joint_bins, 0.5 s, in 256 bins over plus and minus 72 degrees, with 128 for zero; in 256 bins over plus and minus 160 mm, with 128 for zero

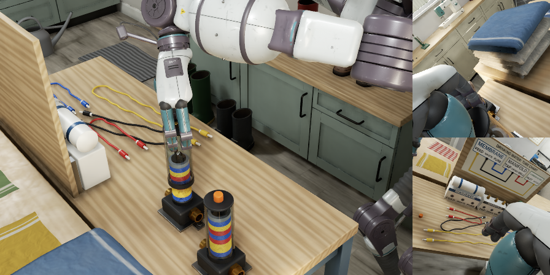R joints 149 86 -61 132 -83 108 -127, 450 -401 344, 0 0 -100, 99 -16 0, 119, tips 21 -14 152, 30 130 154, 6 130 155. L joints 151 5 -105 70 92 -114 130, 818 -48 231, 0 0 -100, -27 -96 0, 50, tips 22 -22 153, 30 -91 155, 5 -93 155. Torso joints 319. Camera 1127 786 859, -34 -74 -59, -89 45 -5

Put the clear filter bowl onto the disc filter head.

128 128 128 128 128 128 128 255 128 128 128 128 128 128 128 128 128 127 122 116 119 146 128 152 75 128 128 128 128 128 128 128 128 128 127
